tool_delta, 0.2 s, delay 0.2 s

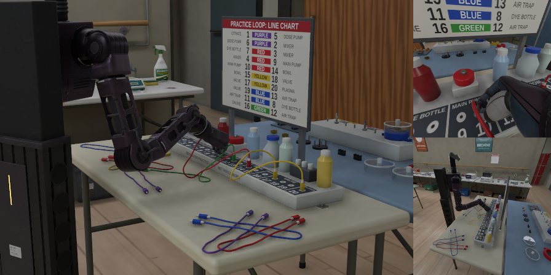R 43 465 1844, 3 77 63, 99 6 -13, 1, tips 9 28 105, 15 45 106, 6 38 53, -9 36 47, -19 36 43. Base. Camera 526, 0 22 97, 100 0 0

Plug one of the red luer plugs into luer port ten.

R492498508501499501499t506527489i502478489m500500500r500499500l500500500 B500500500
